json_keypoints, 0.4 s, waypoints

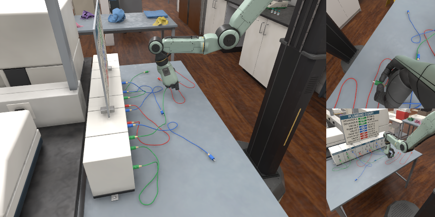R 515 -124 63, -35 -55 -76, -11 82 -55, 0, tips 23 42 129, 24 67 131, 8 54 76, -13 51 68. Base. Camera 785 950 680, -15 -80 -58, -98 18 0
{"arm": {"points": [556.8, -57.2, 153.5, 516.2, -131.9, 68.3, 514.1, -115.4, 57.2], "thumb": [22.7, 42.3, 128.7], "index": [24.5, 67.4, 130.9], "middle": [8.2, 53.5, 76.1], "ring": [-13.4, 51.3, 67.7]}, "base": [0.0, 0.0, 0.000]}

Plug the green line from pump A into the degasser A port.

{"arm": {"points": [557.7, -40.3, 182.2, 503.2, -107.5, 98.5, 511.3, -94.8, 85.4], "thumb": [23.2, 51.7, 124.2], "index": [26.5, 57.4, 125.9], "middle": [8.2, 53.1, 76.5], "ring": [-13.4, 50.5, 68.1]}, "base": [-0.1, 0.0, 0.000]}
